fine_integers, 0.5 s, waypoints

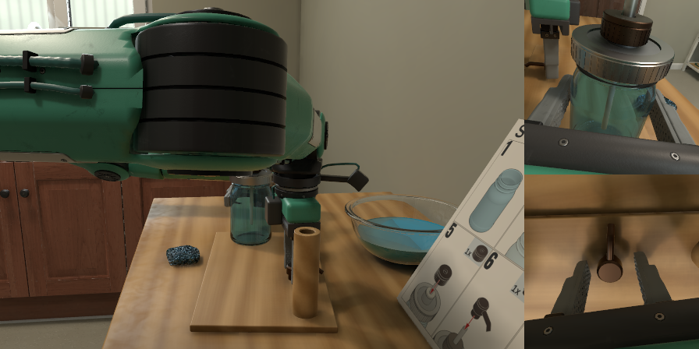R 623 -199 28, 0 0 -100, -28 -96 -1, 46. L 626 -19 86, -61 -79 -11, -79 61 0, 76. Base. Camera 295 -799 343, 40 89 -24, 91 -41 1
62262,-19892,2830,-31055,4395,-19,4622,62618,-1920,8569,7580,-15487,6871,7578,0,0,0

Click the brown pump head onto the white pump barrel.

62249,-19861,2815,-31068,4393,-74,0,62632,-1940,8491,7582,-15537,6879,6572,2,-6,-1
